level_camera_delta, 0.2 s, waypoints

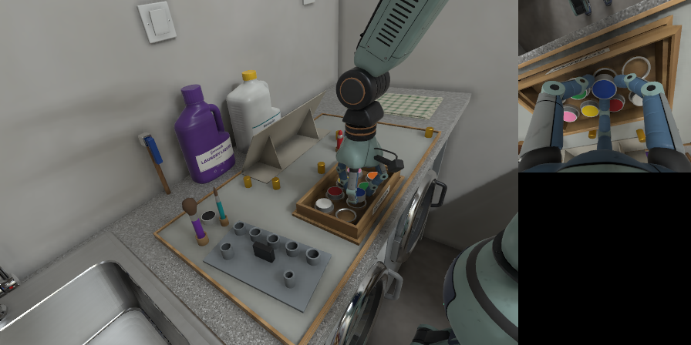R 170 419 503, 1 100 -1, -100 1 1, 33, tips 0 -25 147, 21 12 147, -22 12 147. Base. Camera 475, -8 55 83, 99 15 0

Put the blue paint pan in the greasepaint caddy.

R500500500500500500485t500507497i493495497m507496498 B499500500
